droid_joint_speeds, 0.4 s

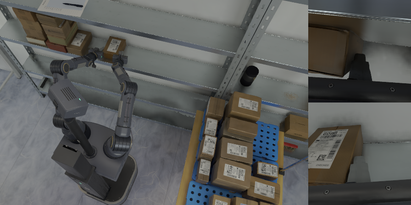R joints -22 68 11 62 49 -26 114, 756 123 1072, 90 28 -33, 27 -96 -6, 0. L joints 3 43 -10 86 -29 -22 14, 737 280 1071, 94 -8 -34, 7 100 -6, 0. Torso joints 576. Base. Camera -358 -553 2583, 46 16 -87, 37 -93 2

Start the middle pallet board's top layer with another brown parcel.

[-0.01, -0.19, 0.05, 0.30, -0.06, -0.13, 0.09, 0.99, -0.07, -0.19, -0.06, 0.25, 0.07, -0.05, -0.06, 1.00, 0.000, 0.000, 0.000, 0.000]
